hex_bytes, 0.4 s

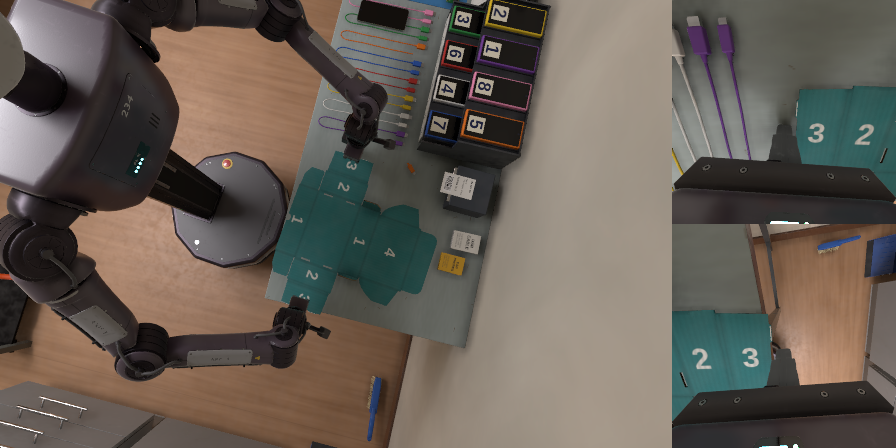R -115 1235 -122, 1 100 0, -28 0 -96, 0. L 56 1234 363, 0 100 0, -38 0 -92, 0. Base. Camera 1246, -1 99 11, 100 1 0

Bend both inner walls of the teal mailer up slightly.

7F57FF7FD7F27ED7FFFFF7FA8038058007F3807FFF800800800
